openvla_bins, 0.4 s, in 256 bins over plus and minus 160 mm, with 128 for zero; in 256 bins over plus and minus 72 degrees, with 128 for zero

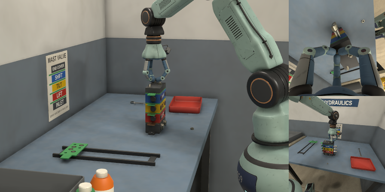R 40 -58 1729, 2 98 18, 34 16 -93, 7, tips 0 -11 132, 10 6 133, -10 6 133. Base. Camera 505, 0 -98 -22

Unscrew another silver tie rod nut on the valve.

128 128 128 128 125 128 33 128 117 132 140 135 134 116 135 134 128 128 128
